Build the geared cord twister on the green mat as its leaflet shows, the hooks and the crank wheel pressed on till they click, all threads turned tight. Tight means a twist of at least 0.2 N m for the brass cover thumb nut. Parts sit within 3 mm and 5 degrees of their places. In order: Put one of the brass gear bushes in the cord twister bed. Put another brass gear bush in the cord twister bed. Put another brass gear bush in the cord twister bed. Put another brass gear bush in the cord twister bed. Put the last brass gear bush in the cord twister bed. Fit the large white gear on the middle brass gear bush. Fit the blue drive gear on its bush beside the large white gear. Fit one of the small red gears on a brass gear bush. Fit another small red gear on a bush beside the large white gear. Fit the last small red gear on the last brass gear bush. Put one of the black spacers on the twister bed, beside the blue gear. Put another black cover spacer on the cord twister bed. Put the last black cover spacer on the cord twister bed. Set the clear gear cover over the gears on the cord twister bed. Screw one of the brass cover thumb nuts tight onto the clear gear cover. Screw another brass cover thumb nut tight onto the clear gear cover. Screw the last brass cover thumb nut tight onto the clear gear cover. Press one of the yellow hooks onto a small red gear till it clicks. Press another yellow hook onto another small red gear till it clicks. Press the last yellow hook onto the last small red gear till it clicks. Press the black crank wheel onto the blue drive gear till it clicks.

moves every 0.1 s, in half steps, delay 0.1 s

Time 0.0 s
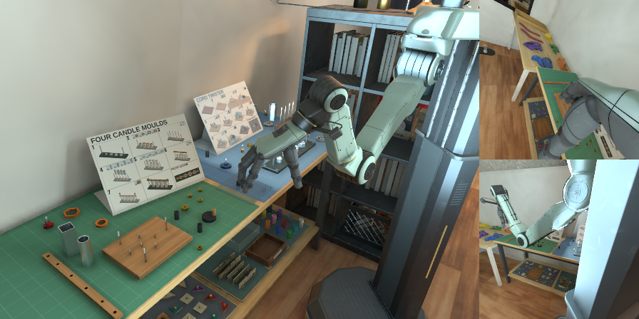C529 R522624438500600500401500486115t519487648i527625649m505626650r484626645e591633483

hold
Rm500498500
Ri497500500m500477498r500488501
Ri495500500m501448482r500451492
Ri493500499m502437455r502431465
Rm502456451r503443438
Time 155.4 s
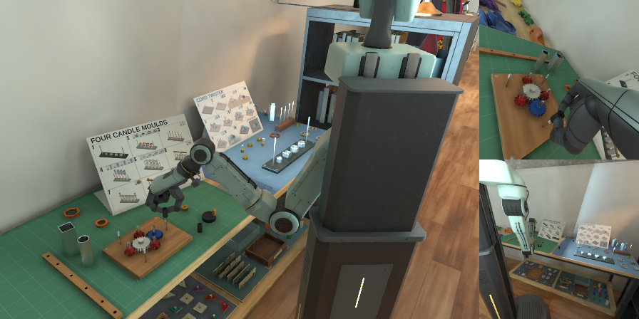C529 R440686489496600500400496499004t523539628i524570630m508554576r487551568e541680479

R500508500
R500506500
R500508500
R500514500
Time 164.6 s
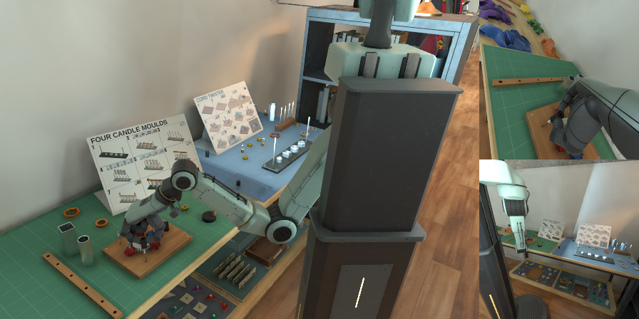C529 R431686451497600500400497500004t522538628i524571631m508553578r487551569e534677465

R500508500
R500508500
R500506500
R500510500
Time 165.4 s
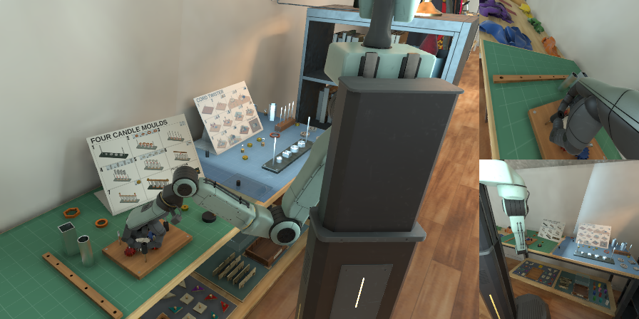C529 R431692451496600500400496500005t522538629i524571631m508554578r487551570e537679466

R500526500
R500526500
R502526501
R500520500
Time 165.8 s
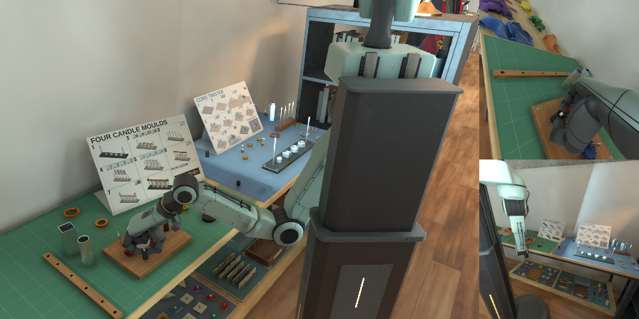C529 R431697451497600500400497500005t522538629i524571631m508554578r487551570e539680466

R500514500
R500508500
hold
hold
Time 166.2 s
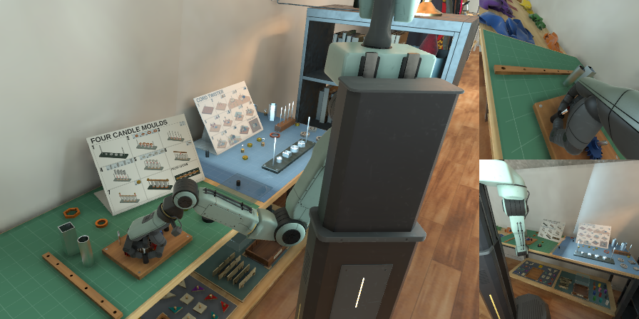C529 R431701451496600500400496500005t522538629i524571631m508554578r487551570e541680466

Rt500502499i500497498
Rt500501500i500499500
Rt500499500i500501500
hold
Rt500499500i500501500
Rt500499500i500501500
Rt500497500i499503500
Rt500494500i499507499m500499503r500499503
Rt500496500m500499506r500498506
Rt500499500m500500507r500499506
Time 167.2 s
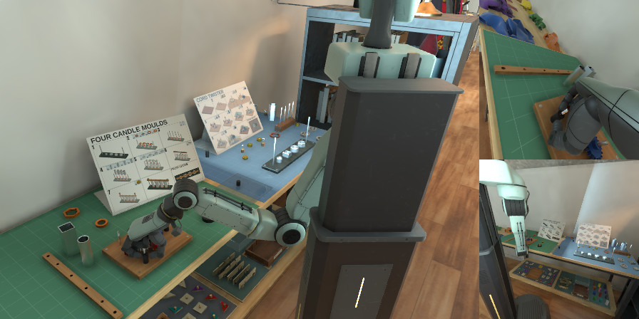C529 R431701451496600500400496500014t522532629i523577630m508553580r487550572e541680466

R502496501t500502500i500501500m500500507r500499506
R502478501
R503458505m500500503
R509438526500502500500r500500501
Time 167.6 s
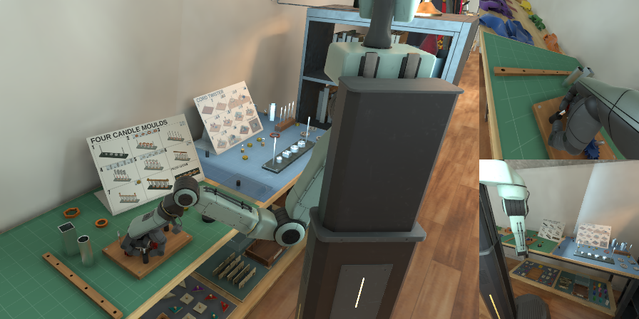C529 R431698451496600500400496500013t522533629i523579630m508553588r487548579e540680466

R519430547502502501500
R527442571502502499500
R535462587503504497500
R538480597502504499500
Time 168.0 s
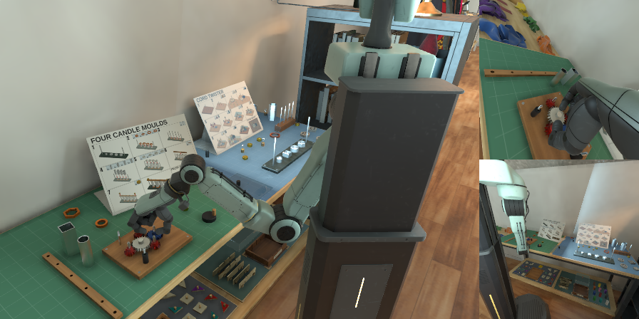C529 R436684463496600501400496501013t522534629i523579630m508553589r487548579e538679469

R538490599502504499500
R538496599505504497500
R540500599505504497500
R540500599502506499500
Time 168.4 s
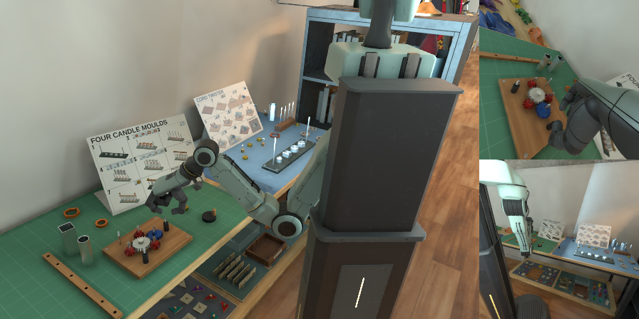C529 R445683485497600503400497504013t522534629i523579630m508553589r487548579e542681476

R538500599502506499500
R538500599505504497500
R538500597505504497500
R538500597504504499500
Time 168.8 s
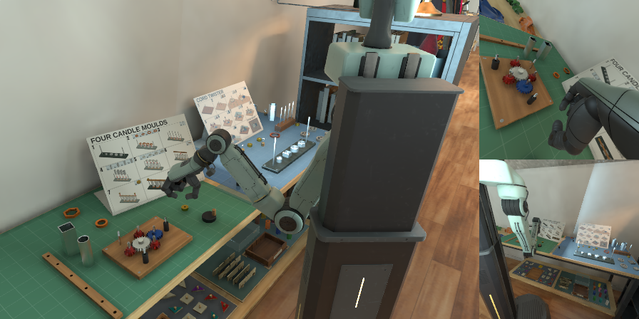C529 R454682507497600505400497508013t522534629i523579630m508553589r487548579e546682483

R538500599504504499500
R538500599502504499500
R538500597502506499500
R538500597505506497500
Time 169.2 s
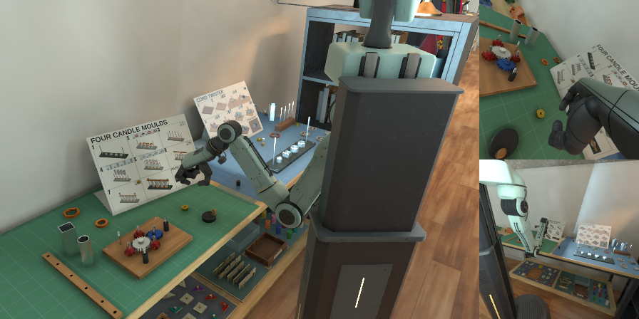C529 R462682529498600507401497511013t522534629i523579630m508553589r487548579e549681490

R538500599505504497500
R535500600504504499500
R533502599502504499500
R529502600502504499500
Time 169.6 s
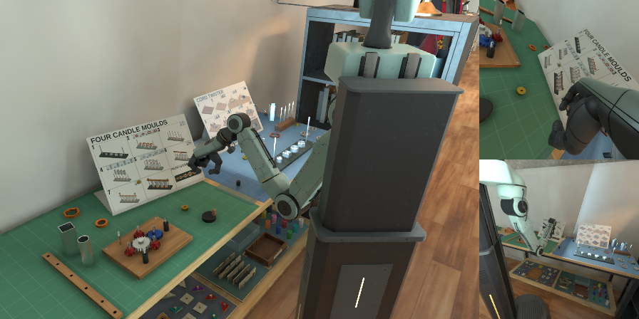C529 R470683552499600510401498514013t522534629i523579630m508553589r487548579e550680498

R527502600504504499500
R523502600504506499500
R518504603505506497500
R513506604505504497500
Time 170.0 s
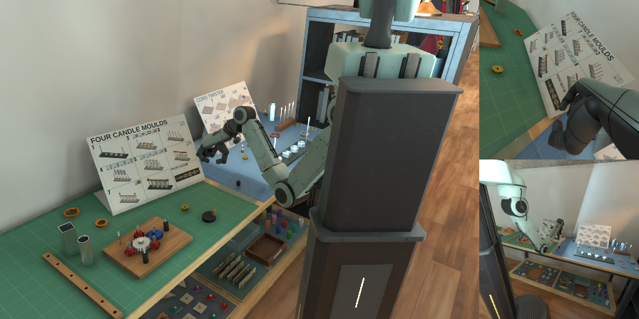C529 R476683574500599511401498517013t522534629i523579630m508553589r487548579e549676509

R507506604504504499500
R499508604504504499500
R491508602504504499500
R481510601506506500500
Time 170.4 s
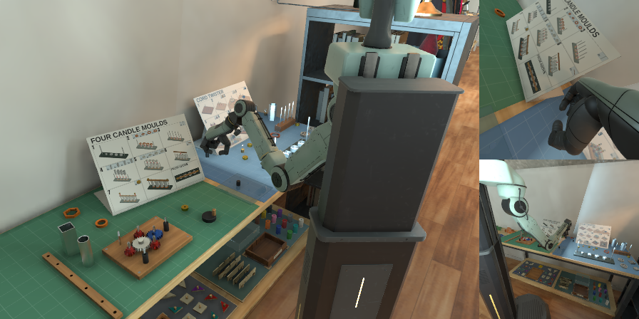C529 R477685598502599513402500520013t522534629i523579630m508553589r487548579e547668522

R471512598
R468512589506504500500
R470510581
R471512571504504501500
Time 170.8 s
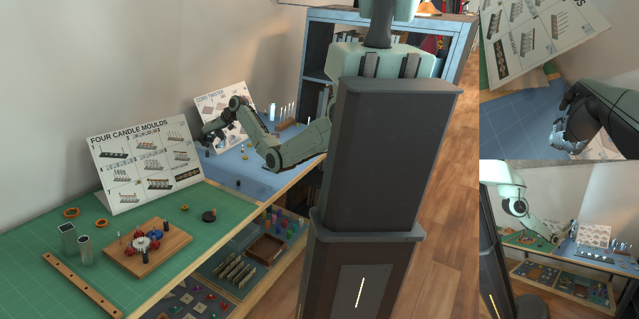C529 R472688619504599515403500523013t522534629i523579630m508553589r487548579e542656535

R474514559504504501500
R476516553
R481520544506502502500
R486528527
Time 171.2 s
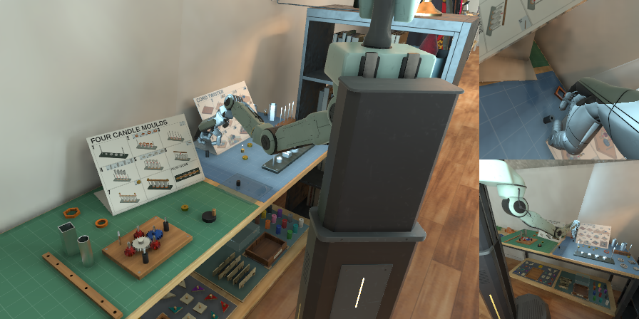C529 R467691633504599516403500525013t522534629i523579630m508553589r487548579e537642545

R493528510
R495514503502500501500
Rr500500501
hold
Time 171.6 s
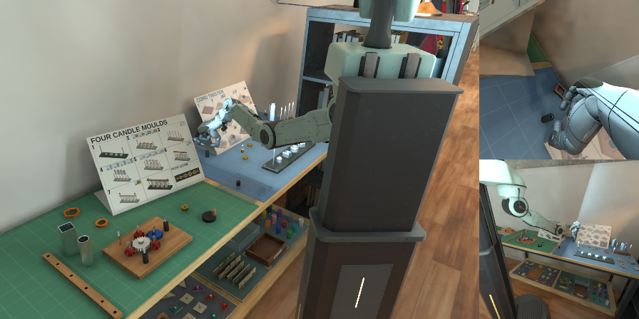C529 R466696636504598517403500525013t522534629i523579630m508553589r487548579e536638548

hold
R496514499
R492528500
R494530500
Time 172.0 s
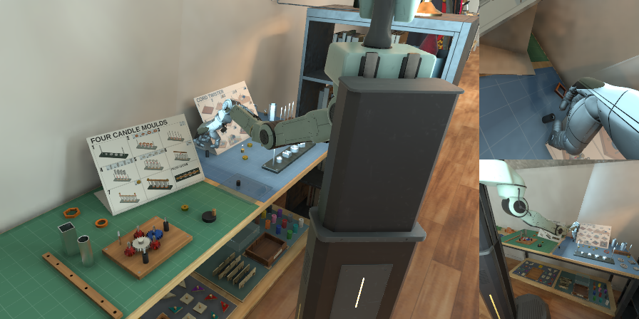C529 R465698635504598517403500525013t522534629i523579630m508553589r487548580e535638548

R498526499
R502522499
R502516501
R500512500
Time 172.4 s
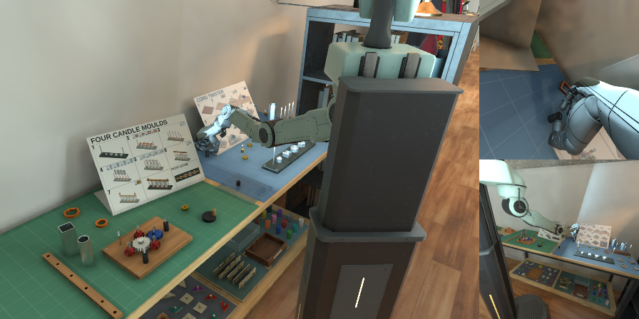C529 R465704636504598517403500525013t522534629i523579630m508553589r487548580e535637548

R498508499
hold
R500500500
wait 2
Rt500501500i500499500
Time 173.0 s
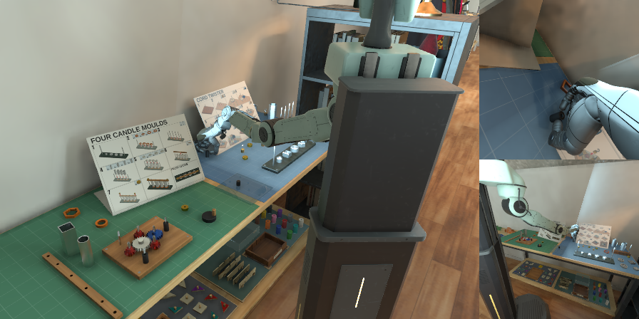C529 R464705636504598517403499525013t522534629i523579630m508553589r487548580e535636549

Rt500505500i500496500
Ri500496500
Ri500495500
Ri500495500
Rt500501500i501495500
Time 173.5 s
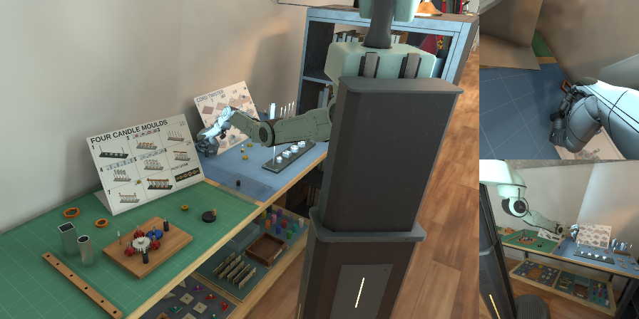C529 R464705636504598517403499525006t522538629i524574630m508553589r487548580e535636549

Rt500499500i500500501
Rt500500499i500499499r500500499
Rt501503498i501496498m500500496r500500496
Rt501506497i501494496
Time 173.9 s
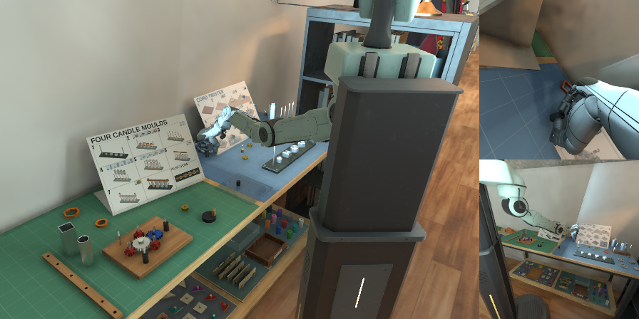C529 R464705636504598517403499525005t522538628i524572630m508553589r487549579e535636549

Rm500500496r500500496
Rt501507498i501494498m500500496r500500497
R500496500m500500496r500500497
R500490500m500500496r500500497
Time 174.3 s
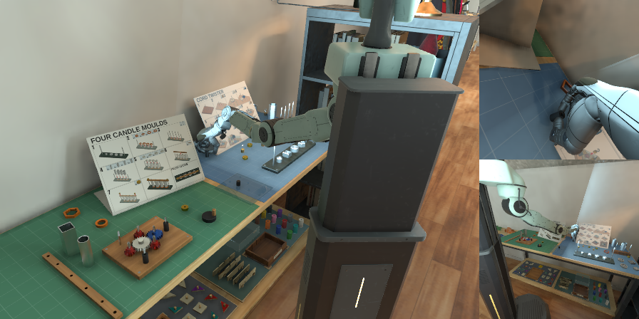C529 R464705636504598517403499525003t523539628i524571630m508553583r487549574e535636549

R500482500i501493497m500500496r500501497
R501462498r500501497
R502444494m500500497r500501497
R505428485501496498500
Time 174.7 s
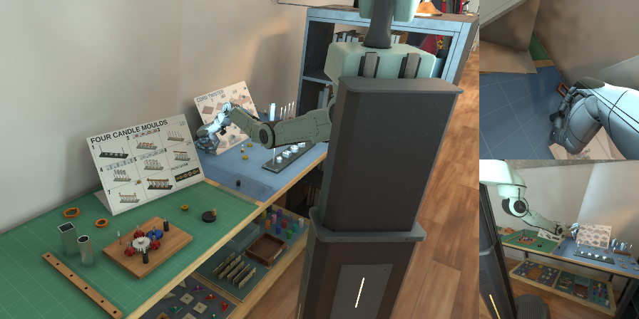C529 R464699635504598518403499525003t523540628i524571630m508553578r487550570e535638548

R507418475501490498500m500501498r500501498
R510426459498486499500
R513442441498484499500r499502499
R517454428498480499500
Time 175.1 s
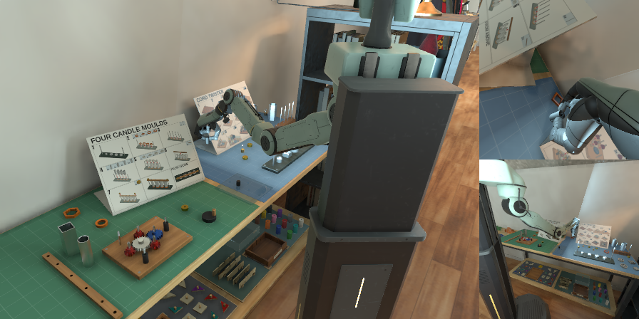C529 R466682628502598519402499517003t523540628i524571630m508554576r487551568e537643545

R519470414498478499500
R518484403496478499500
R516494396497476497500
R509500392499476498500
